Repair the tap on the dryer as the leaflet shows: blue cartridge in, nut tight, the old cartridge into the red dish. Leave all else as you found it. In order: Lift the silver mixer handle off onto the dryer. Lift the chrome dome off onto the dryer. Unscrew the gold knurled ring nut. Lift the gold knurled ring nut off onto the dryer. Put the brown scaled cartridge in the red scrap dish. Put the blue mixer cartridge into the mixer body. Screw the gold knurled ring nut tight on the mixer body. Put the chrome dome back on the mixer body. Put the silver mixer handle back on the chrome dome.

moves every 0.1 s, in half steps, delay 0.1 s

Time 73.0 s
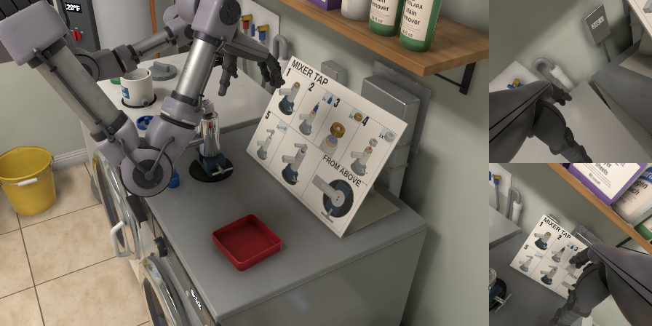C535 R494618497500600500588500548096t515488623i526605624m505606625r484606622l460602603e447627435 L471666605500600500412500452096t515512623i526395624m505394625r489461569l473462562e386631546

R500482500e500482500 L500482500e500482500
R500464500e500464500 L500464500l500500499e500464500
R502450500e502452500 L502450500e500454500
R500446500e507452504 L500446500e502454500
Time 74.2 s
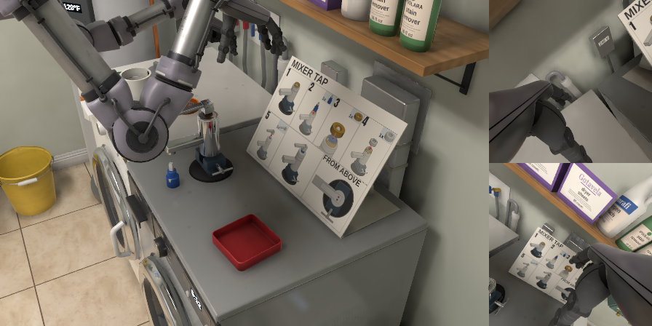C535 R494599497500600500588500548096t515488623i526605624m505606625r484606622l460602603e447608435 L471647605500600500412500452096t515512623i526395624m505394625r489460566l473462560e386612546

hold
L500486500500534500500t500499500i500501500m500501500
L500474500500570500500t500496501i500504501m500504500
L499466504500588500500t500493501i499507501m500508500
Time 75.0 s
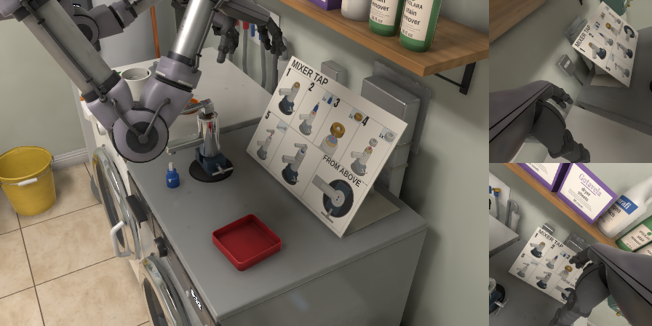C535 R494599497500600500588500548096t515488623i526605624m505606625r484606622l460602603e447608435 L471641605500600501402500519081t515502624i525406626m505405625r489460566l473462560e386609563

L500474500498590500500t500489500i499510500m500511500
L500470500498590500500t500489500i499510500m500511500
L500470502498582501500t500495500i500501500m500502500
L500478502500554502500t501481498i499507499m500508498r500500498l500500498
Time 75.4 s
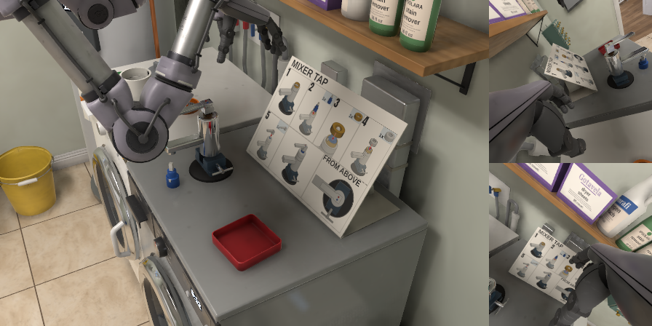C535 R494599497500600500588500548096t515488623i526605624m505606625r484606622l460602603e447608435 L471636605500600500432500574055t515488624i524419626m505418625r489460566l473462560e395599575

Lt499500500i500502500m500502500r500499500l500501500
L498500500500504500500t499500500i500503499m500503500r500500501l500500501
Li500501500m500500501r500500501l500500501
Lt500501500i500501500
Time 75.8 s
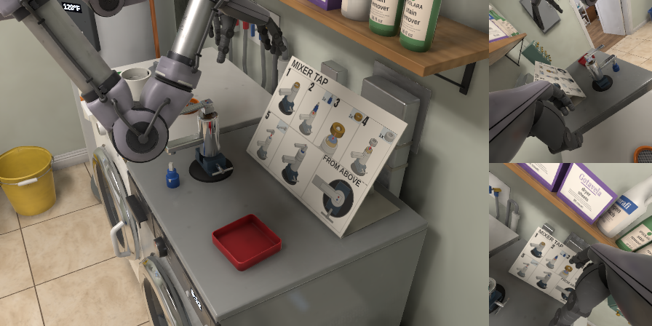C535 R494599497500600500588500548096t515488623i526605624m505606625r484606622l460602603e447608435 L471633605500600500452500588045t515483624i523423625m505423625r489460566l473463560e401594578

hold
L497500503 B500499499
L494500509 B499498497
L488500515500498500500 B499497494
L484502521500496502500 B498497491
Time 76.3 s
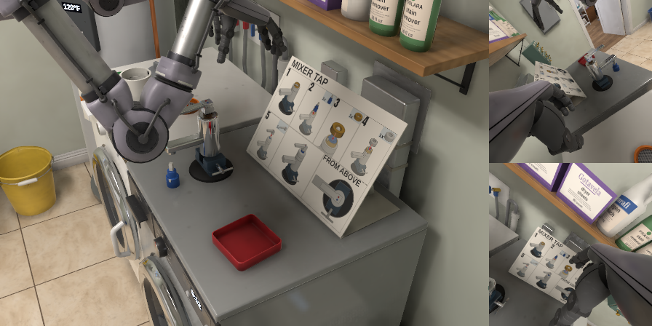C535 R495599496500600500588500547096t515488623i526605624m505606625r484606622l460602603e447608434 L471633605500600500452500588044t515483624i523424625m505423625r489460566l473463560e401594578

L481500526500494500500 B498495489
L477500533500494500500 B497494487
L472500536500494500500 B496493485
L469500542500494500500 B496492482
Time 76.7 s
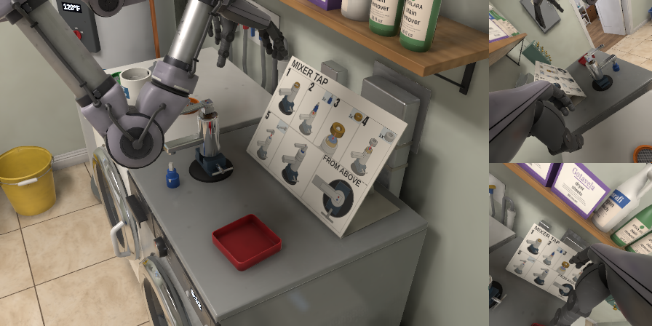C535 R495599490500600500589500545096t515488623i526605624m505606625r484606622l460602603e446608430 L471633605500600500451500587044t515483624i523424625m505423625r489460566l473463560e400594579

L464500545500492500500 B496491480
L462500550500490500500 B496491479
L460500554500490500500 B495490478
L457500557500490500500 B495490477
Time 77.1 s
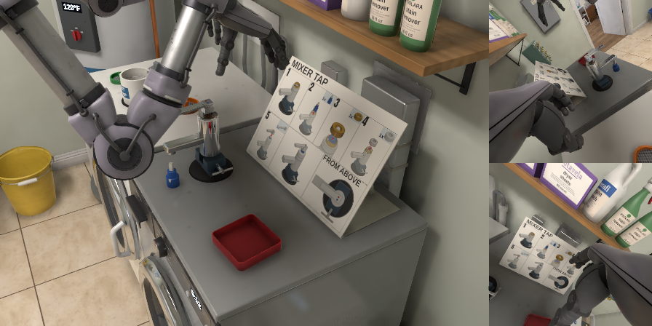C535 R495599480500600500592500540096t515488623i526605624m505606625r484606622l460602603e443608422 L471633605500600500451500587044t515483624i523424625m505423625r489460566l473463560e399594579

L457500557500490500500 B494489476
L456500559500490500500 B494489475
L456500559500490500500 B494489475
L456500559500490500500 B495489475
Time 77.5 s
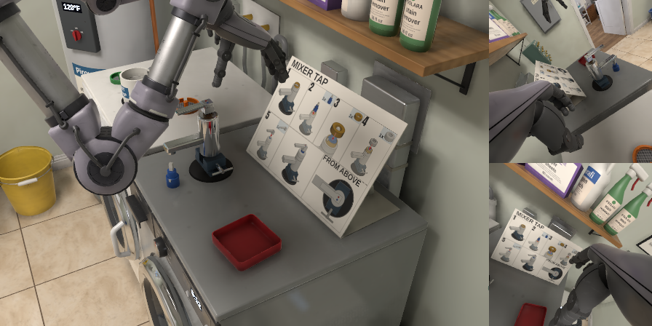C535 R494599464500600500595500533096t515488623i526605624m505606625r484606622l460602603e437608409 L470633605500600500451500587044t515483624i523424625m505423625r489460566l473463560e398593581

L454500559500490500500 B495489476
L455502557500490500500 B495489476
L457500557500492500500 B494489476
L460500554500492500500 B495490477
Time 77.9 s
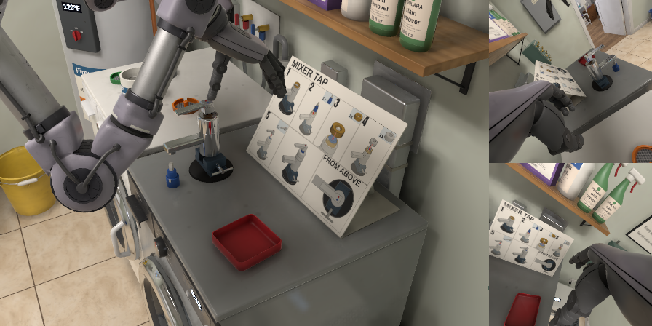C535 R493599453500600500596500527096t515488623i526605624m505606625r484606622l460602603e433608402 L470633605500600500451500587044t515483624i523424625m505423625r489460566l473463560e397591582

L462500550500492500500 B495491479
L465500547500492500500 B496491481
L469500542500492500500 B496492482
L472500538500492500500 B497492484
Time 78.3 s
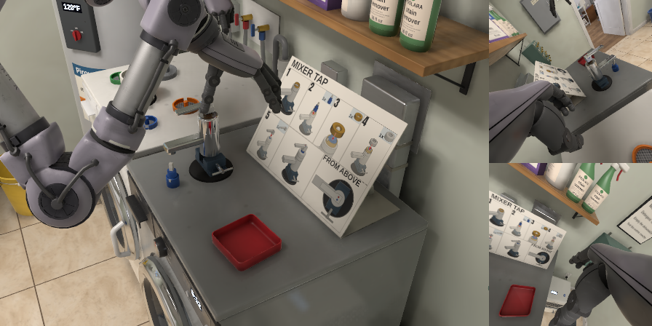C535 R490599439500600500598500520096t515488623i526605624m505606625r484606622l460602603e427608392 L470633605500600500451500587044t515483624i523424625m505423625r489460566l473463560e396587582

L475500533500494500500 B497494486
L480498530500496500500 B497495488
L484500523500496500500 B498496490
L488500515 B498497493
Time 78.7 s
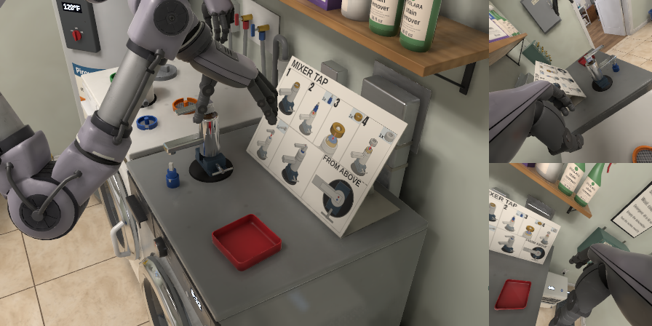C535 R489599433500600500599500517096t515488623i526605624m505606625r484606622l460602603e424608389 L470633605500600500451500587044t515483624i523424625m505423625r489460566l473463560e396586582

L494500509 B499498496
L497500505
hold
hold
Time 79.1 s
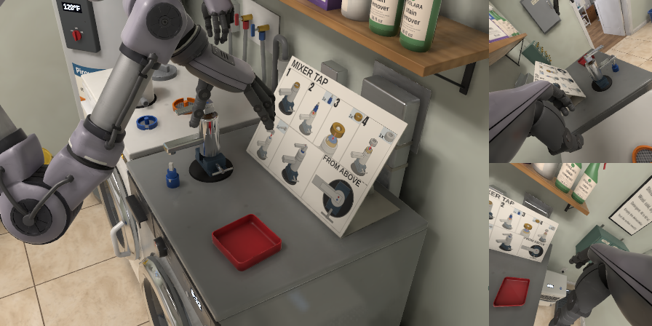C535 R488599430500600500599500515096t515488623i526605624m505606625r484606622l460602603e423608387 L470633605500600500451500587044t515483624i523424625m505423625r489460566l473463560e396585582

hold
hold
L500500500 B500497500
B498489500
B496477500
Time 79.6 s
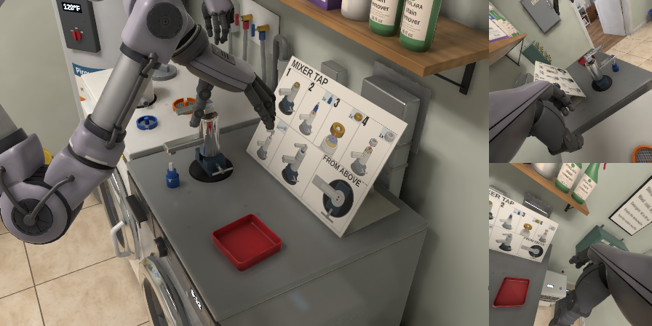C535 R488599430500600500599500515096t515488623i526605624m505606625r484606622l460602603e423608387 L470633605500600500451500587044t515483624i523424625m505423625r489460566l473463560e396585582

B494465500
B492454500
B491445500
B489438500
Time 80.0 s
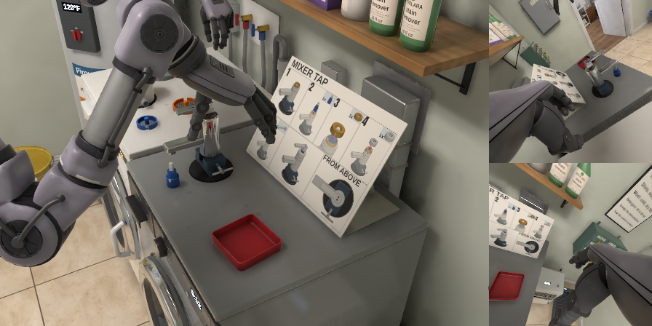C535 R488599414500600500599500515096t515488623i526605624m505606625r484606622l460602603e422608368 L470633590500600500451500587044t515483624i523424625m505423625r489460566l473463560e396585563

B489434500
B488432500
B488433500
B488435500
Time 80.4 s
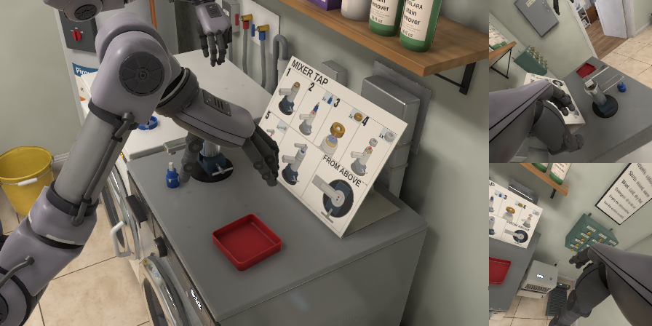C535 R487599387500600500599500515096t515488623i526605624m505606625r484606622l460602603e422608340 L470633562500600500451500587044t515483624i523424625m505423625r489460566l473463560e396585535

B490441500
B491446500
B493455500
B494467500
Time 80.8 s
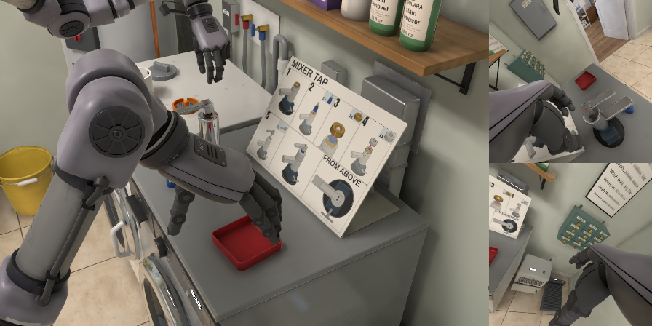C535 R487599365500600500599500515096t515488623i526605624m505606625r484606622l460602603e422608322 L469633540500600500451500587044t515483624i523424625m505423625r489460566l473463560e395585517

B496480500
hold
hold
hold
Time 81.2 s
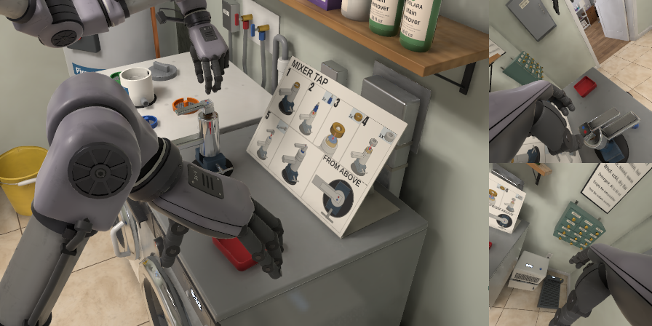C535 R486599354500600500599500515096t515488623i526605624m505606625r484606622l460602603e421608312 L469634529500600500451500587044t515483624i523424625m505423625r489460566l473463560e395585506

hold
hold
hold
hold
L500520498
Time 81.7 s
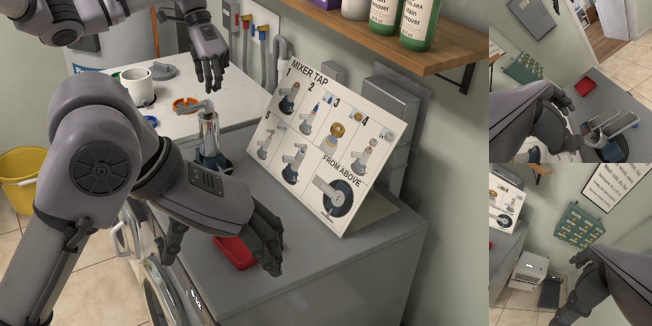C535 R486599355500600500599500515096t515488623i526605624m505606625r484606622l460602603e421608312 L469633530500600500451500587044t515483624i523424625m505423625r489460566l473463560e395585507

L501542496500502500500t500499500i500502500m500502500
L503558495t500495500i500505500m500505500
L503560495500502498500m500505500
L503554497t500496500i500505500m500505500
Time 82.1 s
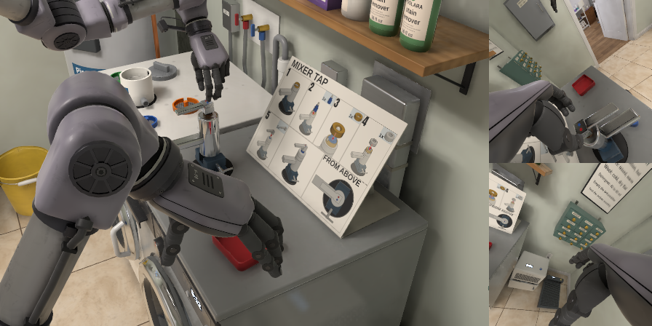C535 R486599355500600500599500515096t515488623i526605624m505606625r484606622l460602603e421608312 L469640530500600500452500588041t515482624i523426625m505425625r489460566l473463560e397586504

L500544498502502500500t500496500i500505500m500505500
L502522500i500505500m500505500
L500508500t500496500i500505500m500505500
Lt500501500i500505500m500505500
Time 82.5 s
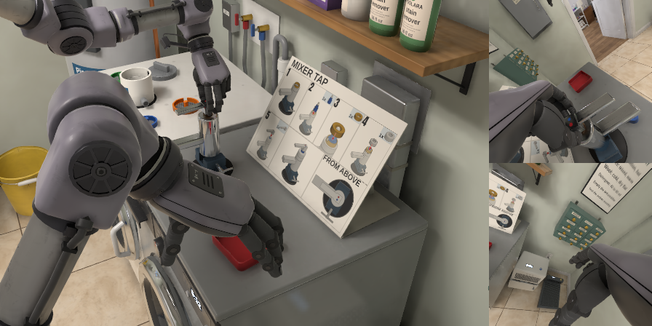C535 R486599355500600500599500515096t515488623i526605624m505606625r484606622l460602603e421608312 L470649529500600500453500588029t515477624i522433625m505433625r489460566l473463560e401587501

Li500505500m500505500
Li500505500m500505500
Li500505500m500505500
Li499505500m500505500
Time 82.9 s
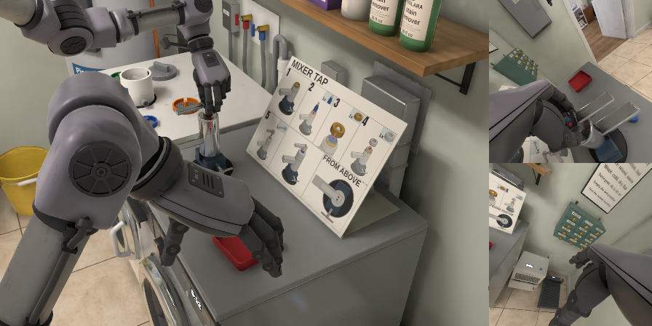C535 R486599355500600500599500515096t515488623i526605624m505606625r484606622l460602603e421608312 L470649529500600500453500588025t515478624i522438626m505438626r489460566l473463560e401587501

Lt501492499i500503499m500503499
Lt502478495i499508497m500508496r500500497l500500498
Lt503467489i499514494m500513493
Lt503466488i499516493m500515492r500500497l500500497
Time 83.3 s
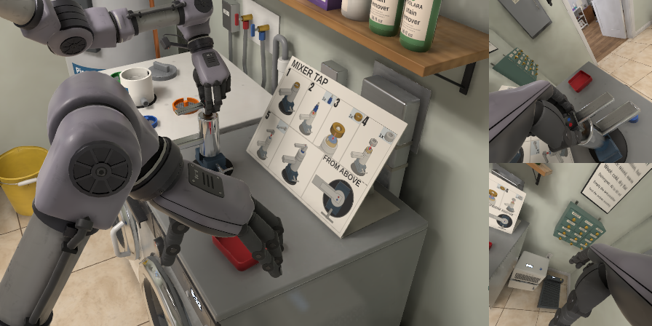C535 R486599355500600500599500515096t515488623i526605624m505606625r484606622l460602603e421608312 L470649529500600500453500588021t515476624i522440625m505440626r489460564l473463559e401587501

Lt504465487i499518492m500517491r500500497
L500484500l500500498
L502456500500498500500i499518493r500500497l500500498
L508448492500494498500r500500497l500500498
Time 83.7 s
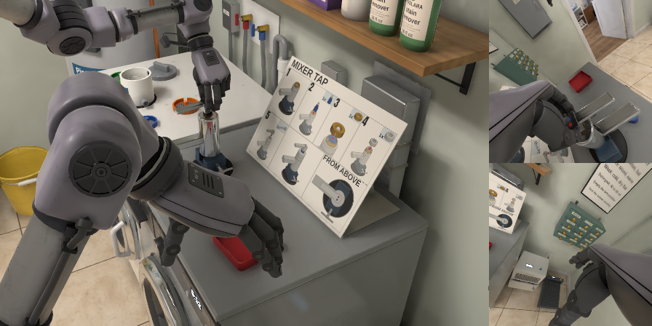C535 R486599355500600500599500515096t515488623i526605624m505606625r484606622l460602603e421608312 L470646529500600500453500588020t514475624i522441625m505441625r489460561l473463555e399587503

L519464474502490499500
L532506455502480499500r500499497l500499498
L544554439505472497500
L548588432508464494500
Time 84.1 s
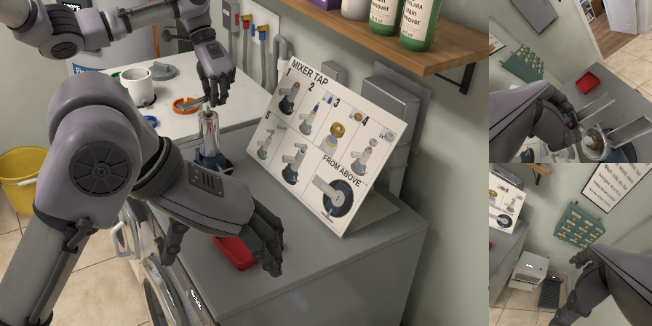C535 R487599355500600500599500515096t515488623i526605624m505606625r484606622l460602603e421608312 L474644523501600502444498583020t514475624i522440625m505440625r488459557l473462553e396590502

L546602431510458492500r500499499l500499498
L544608439510456492500
L542612440511456490500
L538610446509458490500
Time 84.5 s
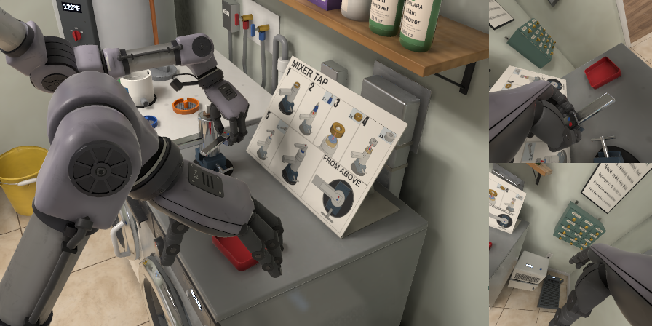C535 R486599355500600500599500515096t515488623i526605624m505606625r484606622l460602603e421608312 L484664510503600509423497563020t514475624i522440625m505440625r488458556l472461551e395602488

L533610451509462490500
L528602462508470492500
L519590472508478494500
L512568485505486495500t502482495i499509497m500509496
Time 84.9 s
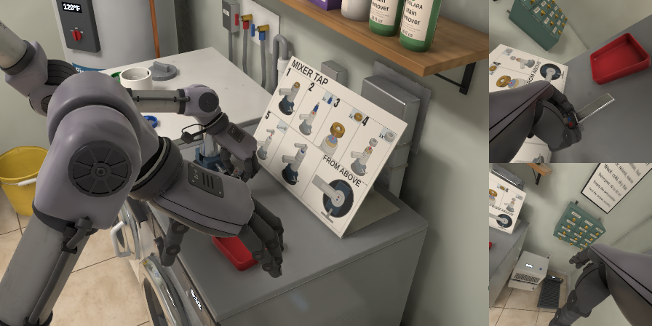C535 R486599355500600500599500515096t515488623i526605624m505606625r484606622l460602603e421608312 L491687501506599515409499541020t514475624i522440625m505440625r488458556l472461551e402607471

L504552493503492497500t500501500i500501500m500501500
L502530499i500499500m500499500
hold
Lt500499500i500499500m500499500
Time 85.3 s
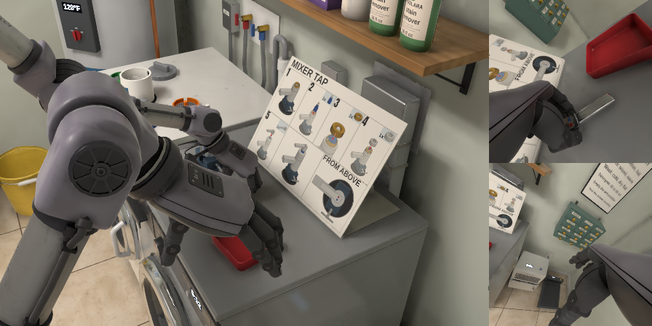C535 R486599355500600500599500515096t515488623i526605624m505606625r484606622l460602603e421608312 L492695500507598516407500538024t514478624i522439626m505439626r488458556l472461551e407605469

L498502500t500500499i500499500m500499500
Lt500503499i501495499m500495499
Li501492500m500490499r500501505l500501504
Lt501499501i500495500m500495500l500502505
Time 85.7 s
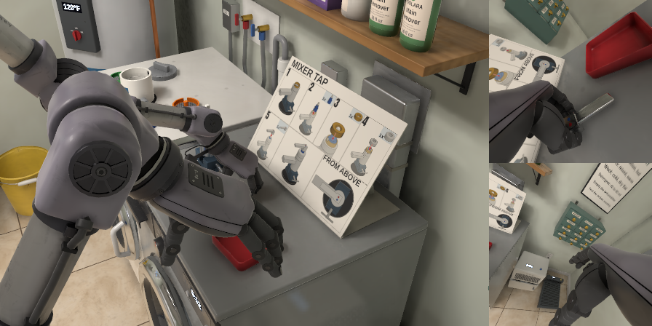C535 R486599355500600500599500515096t515488623i526605624m505606625r484606622l460602603e421608312 L492695500507598517407500538031t514480624i522434625m505434625r488458557l473461552e407605469

L500484500t501500500i500495500m500495500r500500506l500501506
L500458500t501500500r500501505l500500504
L500428502500502502500t500504500i501494500m500495500r500501504l500500503
L497406503497504503500t500507500i501492500m500492500r500501503
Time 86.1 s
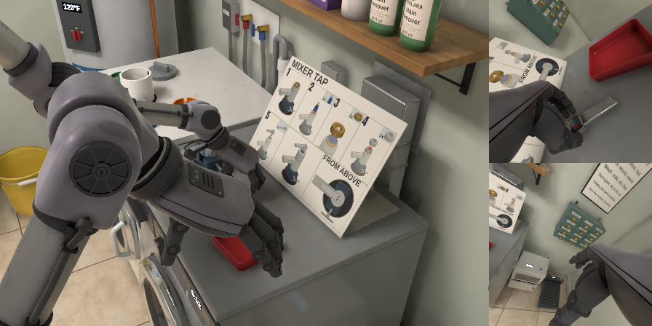C535 R486599355500600500599500515096t515488623i526605624m505606625r484606622l460602603e421608312 L491687500507598517408500538037t515481624i523429625m505428625r489460564l473462558e401608469

L496390509495508503500t500510500i501490500m500490500
L492382516493510504500t500511500i501489500m500489500
L485382525490512506500t500510500i501490500m500490500
L479382534490514506500t500506500
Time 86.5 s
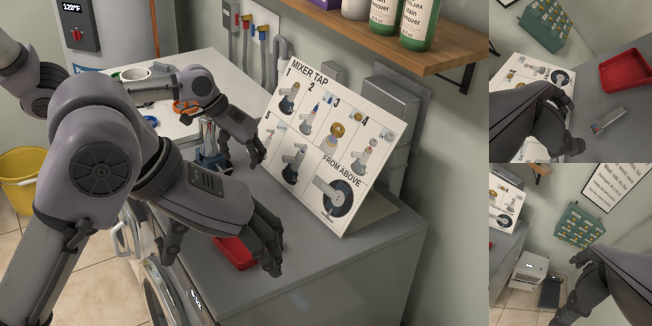C535 R487599355500600500599500515096t515488623i526605624m505606625r484606622l460602603e421608312 L490664503505599512410499544062t515493624i524416625m505415625r489460566l473462559e393608477

L468394545490514506500t500502500
L459404558488514505500
L448424574488514505500
L439446588490514506500
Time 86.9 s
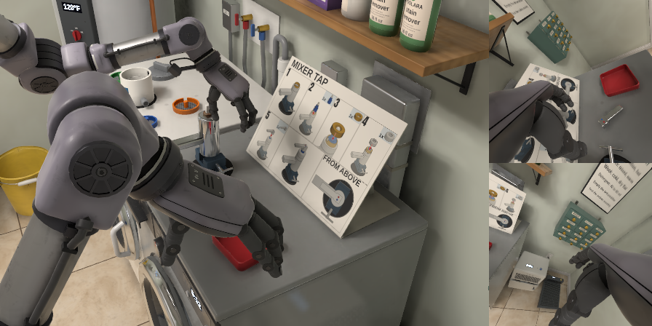C535 R486599355500600500599500515096t515488623i526605624m505606625r484606622l460602603e421608312 L483646511503600507414499552067t515495624i524413625m505412625r489460566l473462559e389603489

L436482589490512506500
L442514584491510504500t500498500i500501500
L458544560493506502500t500494500i500504500m500504500
L481562528t500493500i499506500m500505500
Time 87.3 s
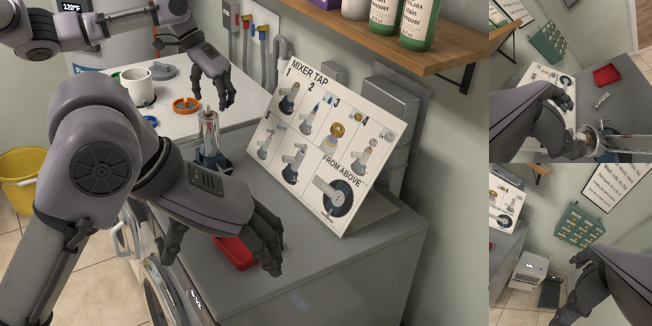C535 R486599355500600500599500515096t515488623i526605624m505606625r484606622l460602603e421608312 L470646529500600500419500559064t515493624i524414625m505413625r489460566l473462559e383591505

L495570505t500494500m500505500
L498562500t500495500i500505500m500505500
L500540500t500496500i500505500m500505500
L502516500t500501500i500505500m500505500
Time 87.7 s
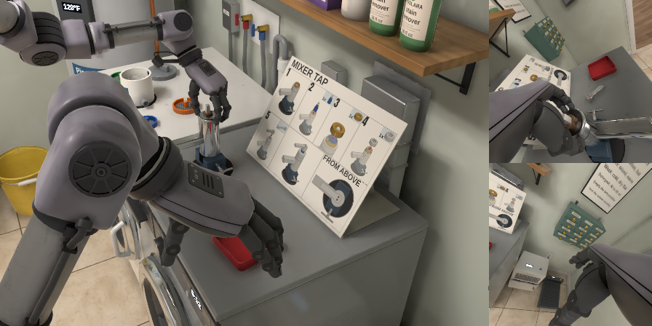C535 R486599355500600500599500515096t515488623i526605624m505606625r484606622l460602603e421608312 L469658530500600500419500559051t515487624i523420625m505420625r489460566l473462559e387594502

Li500501500m500505500
Lt500499500m500499500
Lt501488499i500504499m500503499r500500499l500500499
Lt501477497i499510499m500507498r500500497l500500498
Lt502473495i499513498m500513497l500500497
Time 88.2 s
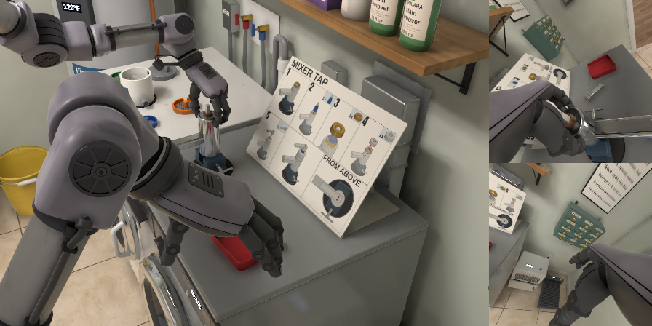C535 R486599355500600500599500515096t515488623i526605624m505606625r484606622l460602603e421608312 L469658530500600500419500559049t515486624i523422625m505422625r489460565l473462559e387594501

Li499513498r500500497
Lt502474495i499514498m500514497r500500497l500500498
Ll500500498
Lr500500497l500500498
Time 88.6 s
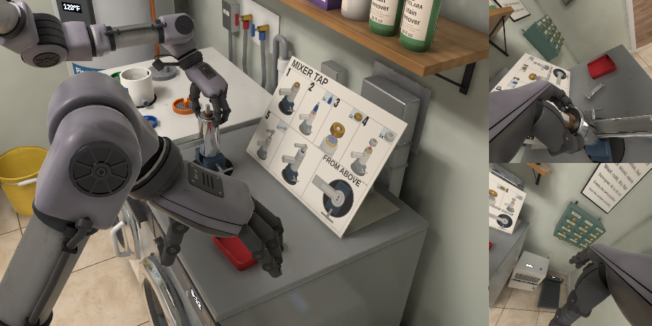C535 R486599355500600500599500515096t515488623i526605624m505606625r484606622l460602603e421608312 L469658530500600500419500559047t515485624i523423625m505423625r489460562l473462556e387594501

L501500502l500499498
Lr500499497l500499498
hold
hold
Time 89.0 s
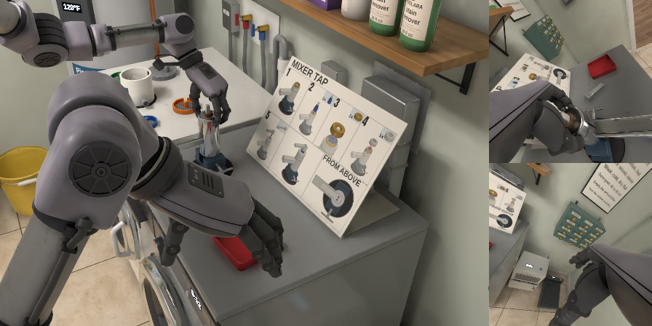C535 R486599355500600500599500515096t515488623i526605624m505606625r484606622l460602603e421608312 L469658530500600500419500559047t515486624i523423625m505423625r489460558l473462553e387594501

L500472500500504500500r500499499l500499498
L500440500500506500500
L500412498500508500500
L499406487500508500500t502473494r500499499l500499500
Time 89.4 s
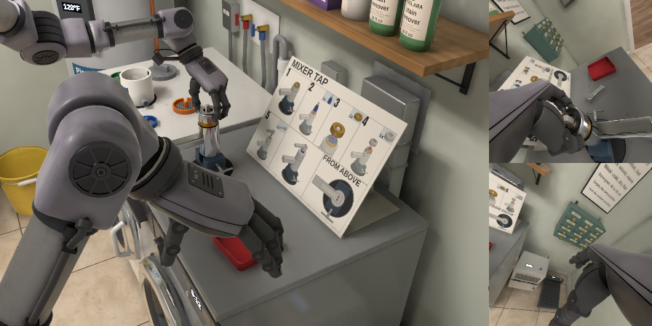C535 R486599355500600500599500515096t515488623i526605624m505606625r484606622l460602603e421608312 L469653530500600500420500561047t515486624i523423625m505423625r488458557l472461551e386593503

L493440461500508500500
L486486433498510501500
L481540411498510501500
L482572407498510500500
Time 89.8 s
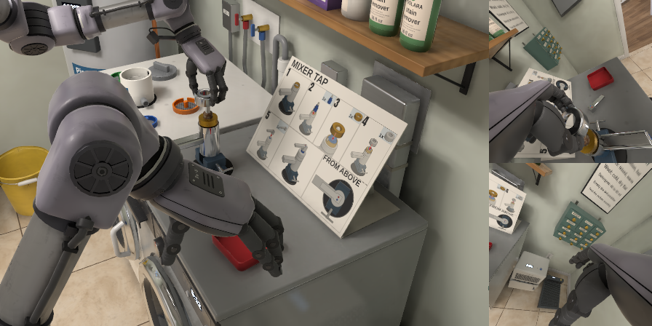C535 R486599355500600500599500515096t515488623i526605624m505606625r484606622l460602603e421608312 L468641523500600501424499565047t515486624i523423625m505423625r488457556l472460551e379591507

L481594411498508500500
L484602417498510500500
L485608428500510500500
L488614435500510500500
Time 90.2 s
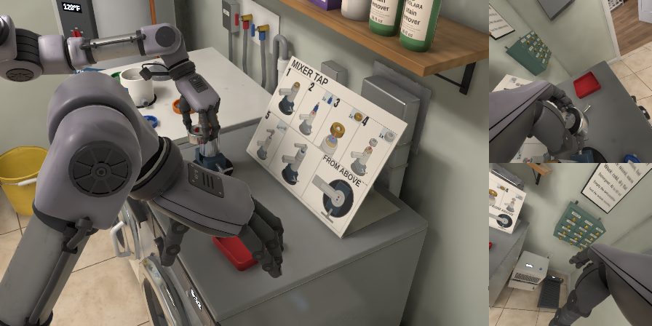C535 R486599355500600500599500515096t515488623i526605624m505606625r484606622l460602603e421608312 L465658505500600500429500570047t515485624i523423625m505423625r488457556l472460551e375602495

L489616446500508500500
L492614457500510500500
L495600472502510500500
L498582485502508500500t502480496i499510498m500510497
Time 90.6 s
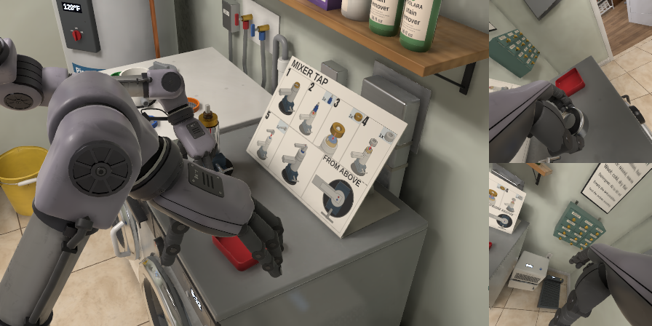C535 R486599355500600500599500515096t515488623i526605624m505606625r484606622l460602603e421608312 L462684493500600499434500575047t515485624i523423625m505423625r488457556l472460551e381610479

L499560496502506500500t501493499i500503499m500503499
L498542500t500501500i500499500m500499500
L500522500
Li500499500m500499500
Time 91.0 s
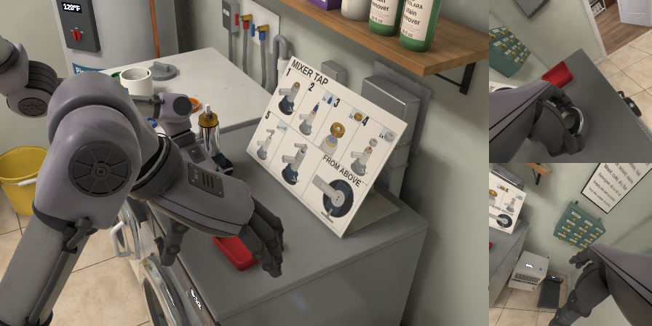C535 R487599355500600500599500515096t515488623i526605624m505606625r484606622l460602603e421608312 L462695491499600500437500578050t515487624i523422625m505422625r488457556l472460551e387610477

L500500500t500501500i500499500m500499500
Lt500502500i500497500m500497500
Lt500504500i500496500m500496500r500501503l500501502
L500494500t500501500i500497500m500497500r500501505l500501504
L500472502t500503500i500495500m500496500r500501505l500501504
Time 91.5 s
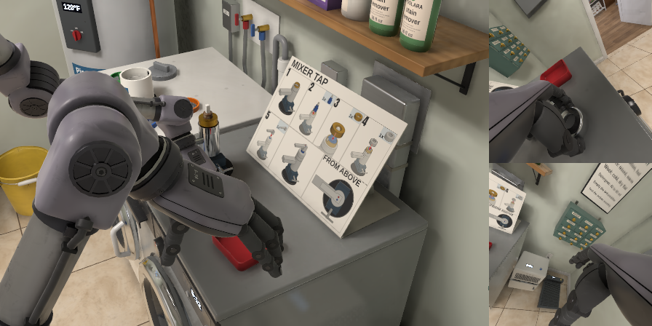C535 R486599355500600500599500515096t515488623i526605624m505606625r484606622l460602603e421608312 L462696491499600500437499578057t515490624i524418625m505418625r488458557l472460552e387610477

L500446506t500504500i501495500m500495500r500501505l500501505
L503422519500504498500r500501505
L508406533498506500500m500497500r500501504l500501503
L511400548498508500500i500499500l500501502
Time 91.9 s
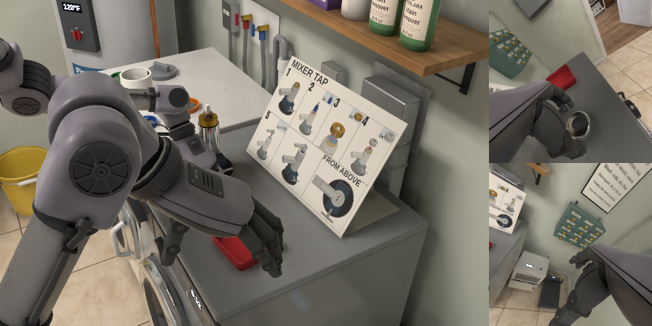C535 R486599355500600500599500515096t515488623i526605624m505606625r484606622l460602603e421608312 L462686493500600501438499578065t515494624i524413625m505413625r489459563l473462557e382610480

L512396559498508500500
L511402563500510500500r500500501
L514402567500510502500t501497500i500503500m500502500
L515408572498510501500t501496500i500502500
